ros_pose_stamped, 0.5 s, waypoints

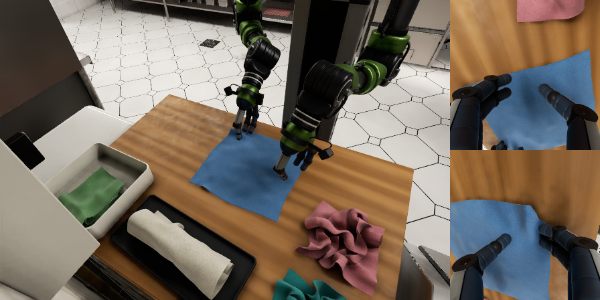R 409 -94 25, 30 0 -95, -95 2 -30, 40, tips 0 -29 146, 12 28 147, -12 28 147. L 516 101 59, -1 0 -100, 92 -39 -1, 39, tips 0 29 146, 12 -28 147, -12 -28 147. Base. Camera 961 200 600, -57 -39 -72, -49 87 -7
right_pose: {position: {x: 0.4090, y: -0.0937, z: 0.0253}, orientation: {x: -0.690, y: 0.707, z: -0.107, w: 0.110}}
right_gripper: {position: 0.0400}
right_thumb: {thumb_x: 0.0000, thumb_y: -0.0292, thumb_z: 0.1459}
right_index: {index_x: 0.0115, index_y: 0.0279, index_z: 0.1466}
right_middle: {middle_x: -0.0115, middle_y: 0.0280, middle_z: 0.1467}
left_pose: {position: {x: 0.5157, y: 0.1012, z: 0.0592}, orientation: {x: -0.835, y: -0.550, z: 0.004, w: 0.005}}
left_gripper: {position: 0.0393}
left_thumb: {thumb_x: 0.0000, thumb_y: 0.0287, thumb_z: 0.1457}
left_index: {index_x: 0.0115, index_y: -0.0278, index_z: 0.1467}
left_middle: {middle_x: -0.0115, middle_y: -0.0276, middle_z: 0.1469}
base: {forward: 0.0000, left: 0.0000, turn_left: 0.000}

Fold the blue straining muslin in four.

right_pose: {position: {x: 0.4290, y: -0.1049, z: 0.0610}, orientation: {x: -0.694, y: 0.714, z: -0.066, w: 0.068}}
right_gripper: {position: 0.0402}
right_thumb: {thumb_x: 0.0000, thumb_y: -0.0285, thumb_z: 0.1459}
right_index: {index_x: 0.0115, index_y: 0.0285, index_z: 0.1463}
right_middle: {middle_x: -0.0115, middle_y: 0.0280, middle_z: 0.1463}
left_pose: {position: {x: 0.5157, y: 0.1009, z: 0.0599}, orientation: {x: -0.835, y: -0.550, z: 0.004, w: 0.005}}
left_gripper: {position: 0.0389}
left_thumb: {thumb_x: 0.0000, thumb_y: 0.0288, thumb_z: 0.1456}
left_index: {index_x: 0.0115, index_y: -0.0280, index_z: 0.1467}
left_middle: {middle_x: -0.0115, middle_y: -0.0278, middle_z: 0.1468}
base: {forward: 0.0000, left: 0.0002, turn_left: 0.000}
